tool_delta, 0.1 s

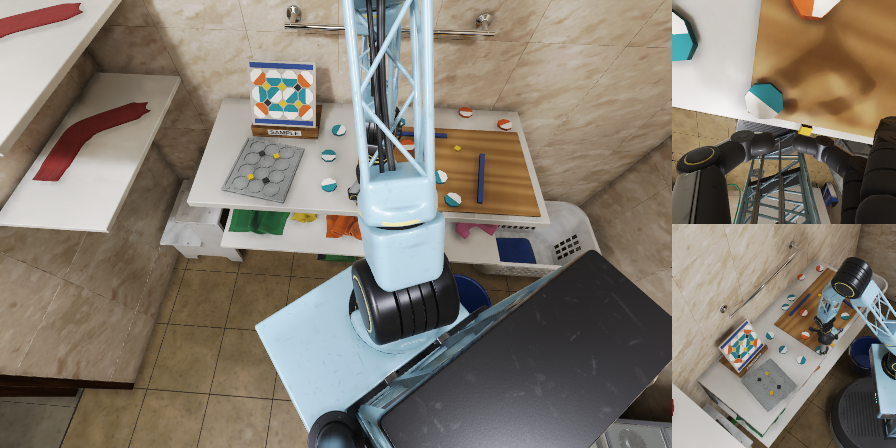R 120 808 523, 6 99 -12, 99 -5 13, 20, tips 0 -23 158, 30 122 159, 0 20 160, -30 125 157. Camera 853, 0 88 48, 100 0 0

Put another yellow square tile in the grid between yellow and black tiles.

R488530513501498518499t500500500i500503497m500500500r500500500
